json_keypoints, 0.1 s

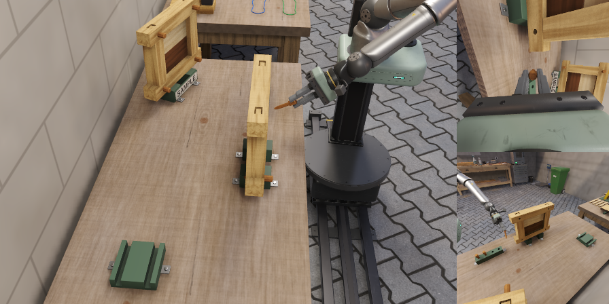R 514 -263 117, 22 -80 -55, 8 -55 83, 16. Base. Camera 1828 -258 1006, -75 -12 -65, -17 99 0
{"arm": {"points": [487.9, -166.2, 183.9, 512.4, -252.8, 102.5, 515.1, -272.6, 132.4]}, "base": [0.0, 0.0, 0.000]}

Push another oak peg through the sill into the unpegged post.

{"arm": {"points": [505.2, -149.6, 163.8, 532.6, -248.2, 100.4, 535.6, -256.8, 118.2]}, "base": [0.2, 0.1, 0.000]}
